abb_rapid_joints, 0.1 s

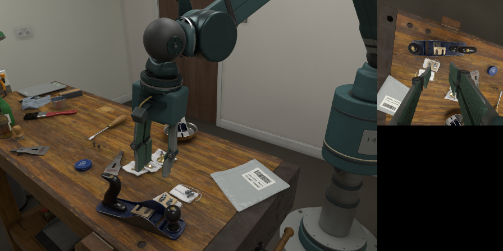R joints 50 46 116 -7 85 149, 670 -831 130, -3 -14 -99, -33 -93 15, 55. Torso joints 191. Camera 1248 -684 526, -89 -9 -45, -9 100 -2
MoveAbsJ [50.5,46.4,115.8,-6.8,84.9,149.3], vmax, fine, tool0;
g_MoveTo 54.6;
Set_torso [191.0];

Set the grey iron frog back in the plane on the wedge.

MoveAbsJ [52.9,43.0,117.9,-5.3,85.5,144.2], vmax, fine, tool0;
g_MoveTo 71.6;
